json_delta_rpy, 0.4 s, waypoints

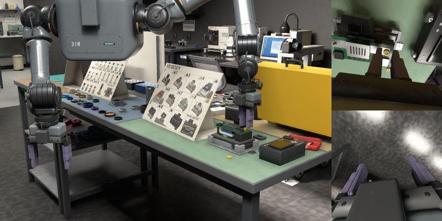R 511 -10 957, 0 0 -100, 0 -100 0, 94. L 123 584 982, 0 0 -100, 70 72 1, 22. Base. Camera 1501 492 1393, -96 -15 -26, -15 99 -2

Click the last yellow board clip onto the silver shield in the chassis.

{"right": {"position": {"x": 0.1, "y": 0.0, "z": 0.1}}, "left": {"position": {"x": 58.2, "y": -34.2, "z": 11.1}, "rotation": {"roll": -0.1, "pitch": 0.4, "yaw": 0.0}, "grip": 0.26}, "base": {"forward": -0.1, "left": 0.0, "turn_left": 0.0}}
